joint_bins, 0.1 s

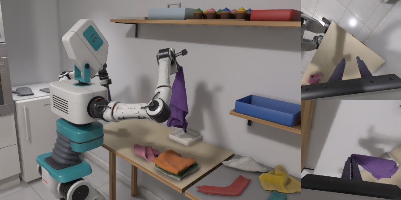R joints 144 77 -94 107 -78 64 86, 499 -315 1300, 86 37 -34, -17 -43 -89, 4. L joints 93 58 -67 118 100 -100 16, 411 219 989, 14 -14 -98, 72 69 0, 45. Torso joints 288. Base. Camera -644 -1196 1514, 70 66 -28, 70 -72 4

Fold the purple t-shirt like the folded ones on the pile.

138 123 116 131 129 123 132 7 128 128 128 128 128 128 128 91 128 128 128 128
